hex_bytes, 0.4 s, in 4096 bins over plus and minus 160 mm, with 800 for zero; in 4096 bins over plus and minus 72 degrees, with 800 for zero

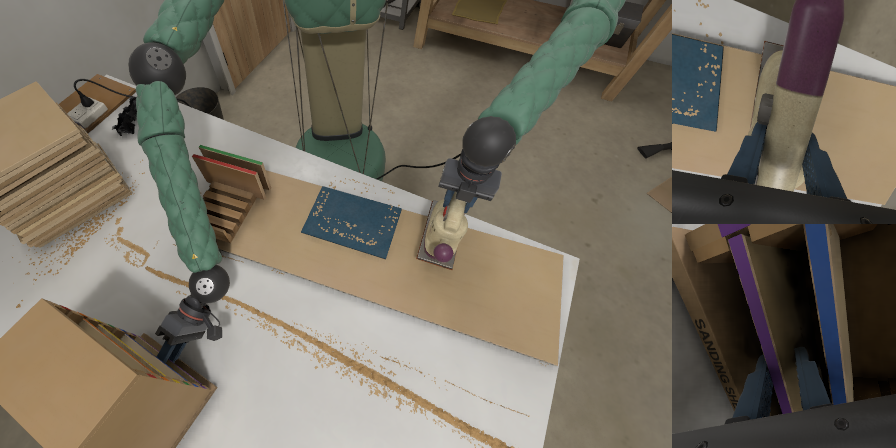R -412 812 102, -49 36 -79, -19 -93 -31, 23. L 261 680 434, 0 100 0, 94 0 -35, 34. Base. Camera 1669, -3 87 49, 100 3 0

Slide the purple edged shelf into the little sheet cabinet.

7FC822849800800800C1E800800800800800800C72800800800
